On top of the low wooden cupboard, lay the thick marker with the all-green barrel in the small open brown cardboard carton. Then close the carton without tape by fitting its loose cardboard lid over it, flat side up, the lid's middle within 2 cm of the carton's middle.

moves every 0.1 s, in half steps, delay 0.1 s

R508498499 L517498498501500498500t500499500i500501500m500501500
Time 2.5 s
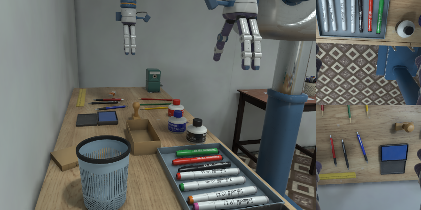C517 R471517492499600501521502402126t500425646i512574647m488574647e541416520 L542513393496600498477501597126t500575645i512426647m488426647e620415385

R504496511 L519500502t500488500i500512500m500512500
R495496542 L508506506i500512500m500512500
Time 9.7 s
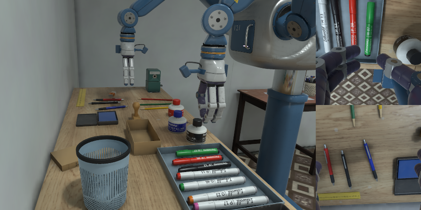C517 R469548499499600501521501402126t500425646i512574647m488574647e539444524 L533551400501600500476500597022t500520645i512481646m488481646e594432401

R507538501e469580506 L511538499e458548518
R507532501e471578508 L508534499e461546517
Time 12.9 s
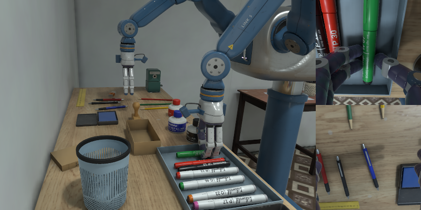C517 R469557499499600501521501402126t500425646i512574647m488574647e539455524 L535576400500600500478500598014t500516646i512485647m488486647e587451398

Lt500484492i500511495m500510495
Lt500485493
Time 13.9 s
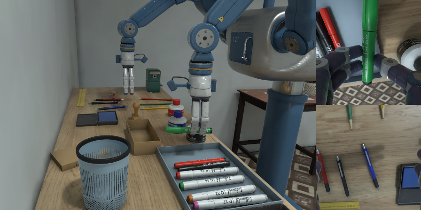C517 R469557499499600501521501402126t500425646i512574647m488574647e539455524 L527560403503600498506502600012t500514645i512486646m488486646e586441409

L469476514498538499500
L469478514498536499500
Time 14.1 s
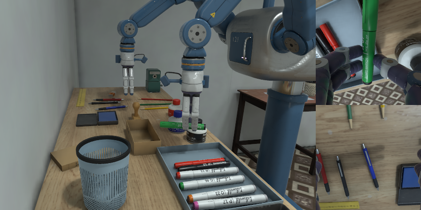C517 R469557499499600501521501402126t500425646i512574647m488574647e539455524 L523558404503600497520502598012t500514645i512486646m488486646e582440414

L468482515500538497500
L469488514500538497500
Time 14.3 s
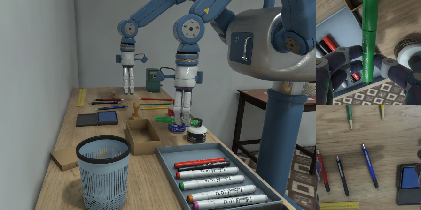C517 R470557499499600501521501402126t500425646i512574647m488574647e539455524 L519555406504600496532503595012t500514645i512486646m488486646e579439419

L467488512500538497500
L470490512498536499500
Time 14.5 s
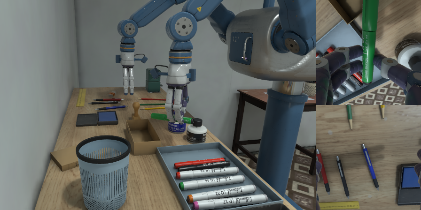C517 R469557499499600501521501402126t500425646i512574647m488574647e539455524 L515554407504600495546502589012t500514645i512486646m488486646e576439423

L470492512498538499500
L469492514497538498500
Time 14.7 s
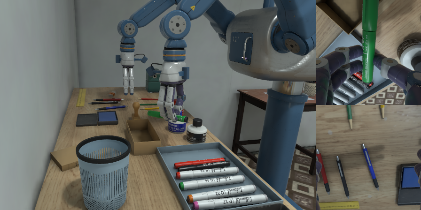C517 R469557499499600501521501402126t500425646i512574647m488574647e539455524 L511554409504600494557503582012t500514645i512486646m488486646e573440427

L469494514497538498500
L469496514498538499500
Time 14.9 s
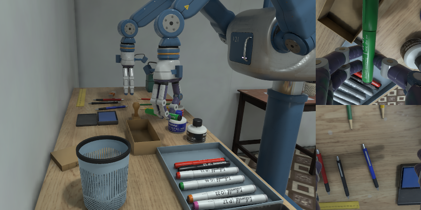C517 R469557499499600501521501402126t500425646i512574647m488574647e539455524 L508553410505600492568503573012t500514645i512486646m488486646e570441430

L467498512500538497500
L469500514500536497500
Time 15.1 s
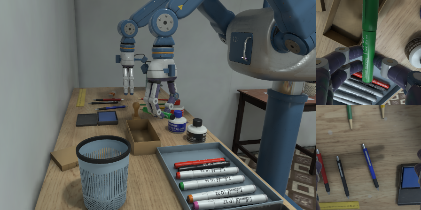C517 R469557499499600501521501402126t500425646i512574647m488574647e539455524 L504553412505599491578502563012t500514645i512486646m488486646e568442433

L468500515498536499500
L468502515497538498500
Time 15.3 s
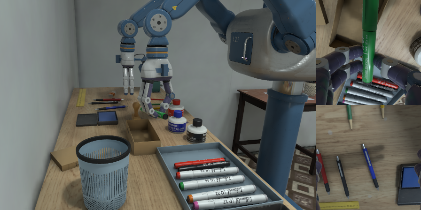C517 R469557499499600501521501402126t500425646i512574647m488574647e539455524 L500553413505599490586501552012t500514645i512486646m488486646e565444435

L468502515497538498500
L469504514498536499500
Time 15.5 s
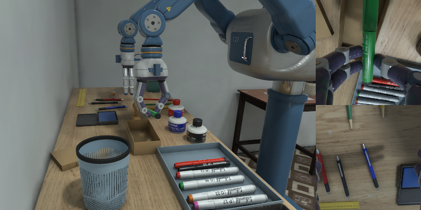C517 R469557499499600501521501402126t500425646i512574647m488574647e539455524 L496554414504599488592501539012t500514645i512486646m488486646e563446438

L476504511498530499500
L487502507500518500500
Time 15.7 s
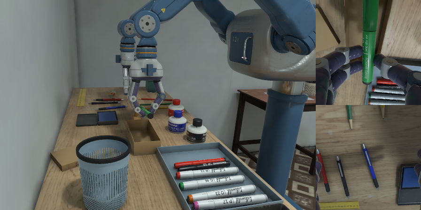C517 R469557499499600501521501402126t500425646i512574647m488574647e539455524 L493554416504599487596500528012t500514645i512486646m488486646e560448440

hold
hold
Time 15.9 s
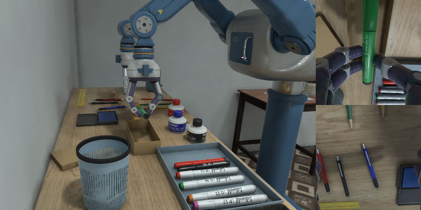C517 R469557499499600501521501402126t500425646i512574647m488574647e539455524 L491555416503599487597500522012t500514645i512486646m488486646e559449441

L504522501491500498500
L503548502482498496500t500487495i500512495m500512495
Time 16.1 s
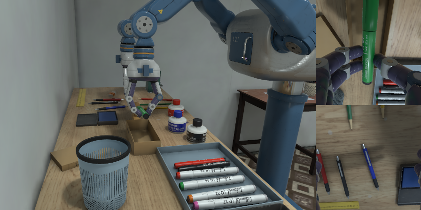C517 R469557499499600501521501402126t500425646i512574647m488574647e539455524 L491555416503599487597500523012t500514645i512486646m488486646e559449440

L503562505477498494500
L503556505478498495500
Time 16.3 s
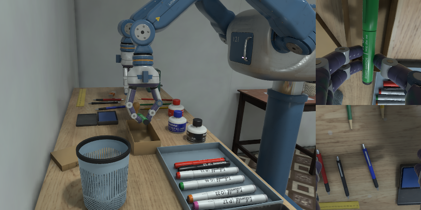C517 R470557499499600501521501402126t500425646i512574647m488574647e539455524 L491561416505598479597500523012t500514645i512486646m488486646e557452443

L505538504
L507524501496500499500
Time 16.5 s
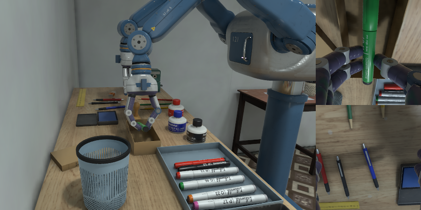C517 R469557499499600501521501402126t500425646i512574647m488574647e539455524 L491567417507596472597499524012t500514645i512486646m488486646e553457446

L506512499
L504510501
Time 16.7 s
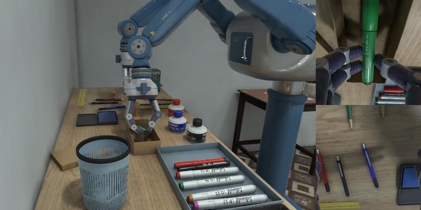C517 R469557499499600501521501402126t500425646i512574647m488574647e539455524 L491569416508596472597499524012t500514645i512486646m488486646e552459446

hold
hold
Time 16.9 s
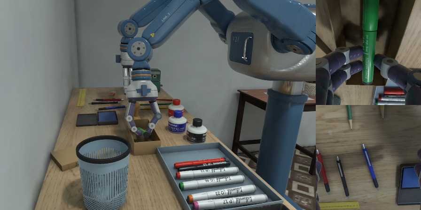C517 R469557499499600501521501402126t500425646i512574647m488574647e539455524 L491570416508596472597499524012t500514645i512486646m488486646e552460446

hold
hold
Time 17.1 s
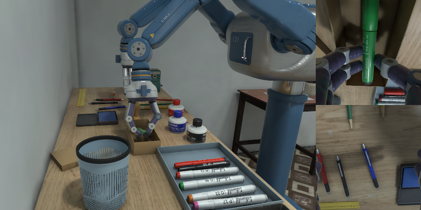C517 R469557499499600501521501402126t500425646i512574647m488574647e539455524 L491570416508596472597499524012t500514645i512486646m488486646e552460446

Lt500493498i500506498m500506498
Lt500499500i500501500m500501500
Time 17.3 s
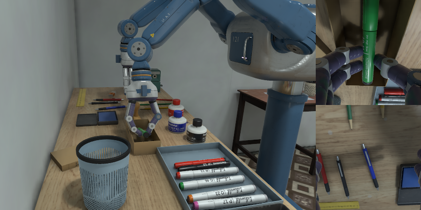C517 R469557499499600501521501402126t500425646i512574647m488574647e539455524 L491570416507596472597499524012t500515645i512486646m488486646e552460446

Lt500502500i500498500m500498500
Lt500503499i500496500m500496500
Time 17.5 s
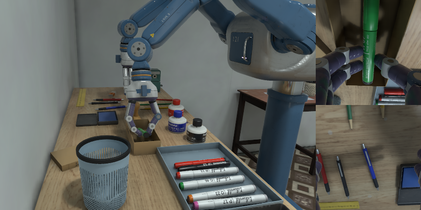C517 R469557499499600501521501402126t500425646i512574647m488574647e539455524 L491570416507596472597499524014t500516646i512485646m488486646e552460446

hold
hold
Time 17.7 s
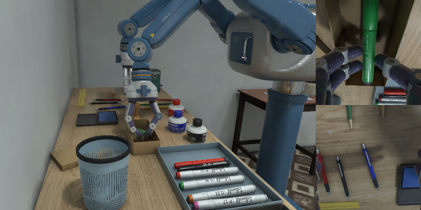C517 R469557499499600501521501402126t500425646i512574647m488574647e539455524 L491570416507596472597499524017t500518645i512483646m488484646e552460446

Lt500501500
hold
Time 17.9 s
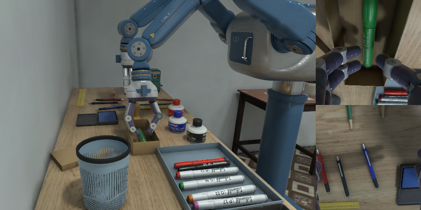C517 R469557499499600501521501402126t500425646i512574647m488574647e539455524 L491570416507596472597499524019t500518645i512482646m488482646e552460446

L503478502503500502500
L502444504510500503500
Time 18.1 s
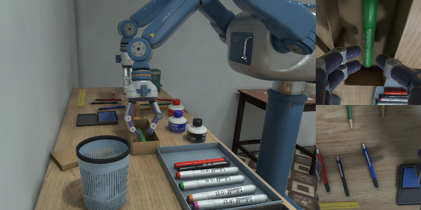C517 R469557499499600501521501402126t500425646i512574647m488574647e539455524 L491570416507596472597499524020t500519645i512482646m488482646e552460446

L499426507518500504500t500501500m500499500
L500436510525500507500
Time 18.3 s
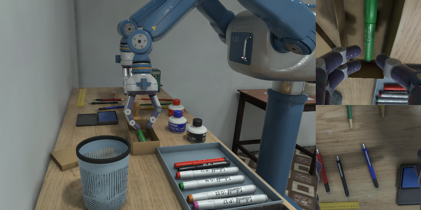C517 R469557499499600501521501402126t500425646i512574647m488574647e539455524 L491563417506597476597500524020t500519645i512482646m488482646e554456445

L498450512529500508500i500499500
L497456510532500508500
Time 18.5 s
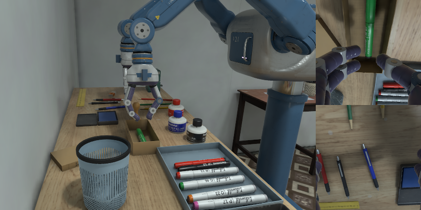C517 R470557499499600501521501402126t500425646i512574647m488574647e539455524 L490557418503599486597500524021t500519645i512482646m488481646e557452443

L498466509526500506500
hold
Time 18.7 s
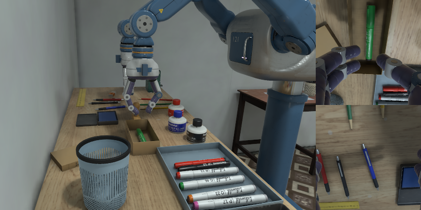C517 R469557499499600501521501402126t500425646i512574647m488574647e539455524 L489553419501600497597500523022t500520645i512481646m488481646e559449440

hold
hold
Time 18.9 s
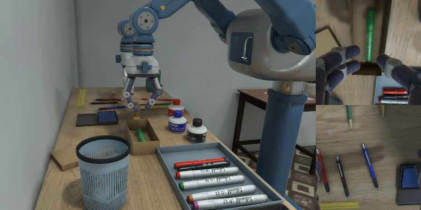C517 R469557499499600501521501402126t500425646i512574647m488574647e539455524 L489552420500600500597500523022t500520645i512481646m488481646e561448438

hold
L493498492496514502500t500513500i500487500m500487500
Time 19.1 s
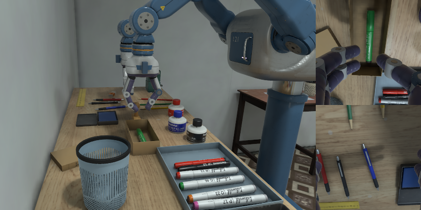C517 R469557499499600501521501402126t500425646i512574647m488574647e539455524 L489552420500600500597500524022t500520645i512481646m488481646e560449438

L483498486495530503500t500525500i500476500m500476500
L475498483493538505500t500534500i500470501m500467500
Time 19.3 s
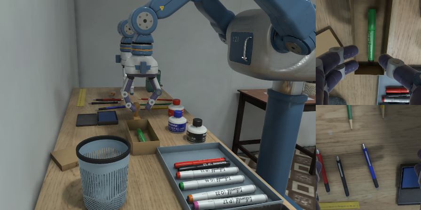C517 R469557499499600501521501402126t500425646i512574647m488574647e539455524 L488552419500600499598501517035t500526645i512475647m488475647e560449438

L475500483492538504500t500526500i500474500m500474500
L475498483492538504500
